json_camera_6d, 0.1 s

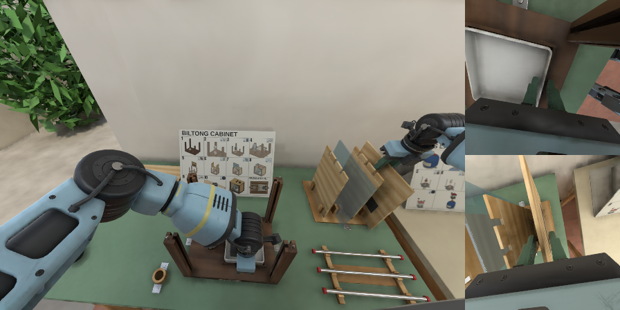R 553 42 622, 0 57 82, 100 6 -4, 28. L 38 344 550, 0 76 65, -7 65 -76, 18. Base. Head -6 40. Camera 658, 0 -76 -64
{"right": {"position": [0.553, 0.042, 0.622], "rotation": [0.070, -0.819, 0.570, 0.998, 0.060, -0.036], "gripper": 0.028}, "left": {"position": [0.038, 0.344, 0.550], "rotation": [0.998, 0.046, -0.047, -0.066, 0.650, -0.757], "gripper": 0.018}, "base": [0.000, 0.000, 0.000], "head": [-0.098, 0.701]}

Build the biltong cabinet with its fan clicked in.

{"right": {"position": [0.552, 0.045, 0.625], "rotation": [0.070, -0.819, 0.569, 0.998, 0.060, -0.037], "gripper": 0.028}, "left": {"position": [0.038, 0.344, 0.550], "rotation": [0.998, 0.045, -0.047, -0.065, 0.649, -0.758], "gripper": 0.018}, "base": [0.000, 0.000, 0.000], "head": [-0.099, 0.703]}
